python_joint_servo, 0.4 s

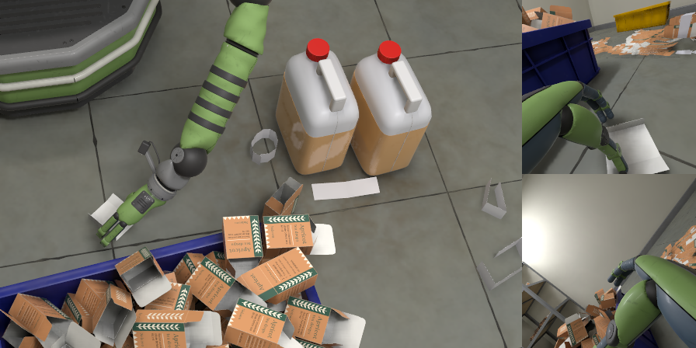R joints 41 82 4 92 -64 -87 69, 644 -251 281, 52 85 9, 83 -53 20, 118, tips 15 -28 141, 23 110 144, 6 110 144. L joints 48 103 44 70 -46 22 -55, 604 120 29, -17 -31 -94, -67 73 -12, 69, tips 15 1 145, 23 -83 144, 6 -84 143. Torso joints 21. Camera 1466 59 1765, -46 20 -86, 23 97 10
right.servo_j([0.708, 1.432, 0.071, 1.606, -1.121, -1.516, 1.201])
right.gripper.move(0.118)
right.move_thumb(0.015, -0.028, 0.141)
right.move_index(0.023, 0.110, 0.144)
right.move_middle(0.006, 0.110, 0.144)
left.servo_j([0.839, 1.801, 0.774, 1.220, -0.804, 0.380, -0.954])
left.gripper.move(0.069)
left.move_thumb(0.015, 0.001, 0.145)
left.move_index(0.023, -0.083, 0.144)
left.move_middle(0.006, -0.084, 0.143)
torso.move(0.021)

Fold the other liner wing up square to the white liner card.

left.servo_j([0.835, 1.824, 0.807, 1.154, -0.775, 0.476, -0.978])
left.gripper.move(0.070)
left.move_thumb(0.015, 0.002, 0.144)
left.move_index(0.023, -0.084, 0.144)
left.move_middle(0.006, -0.083, 0.143)
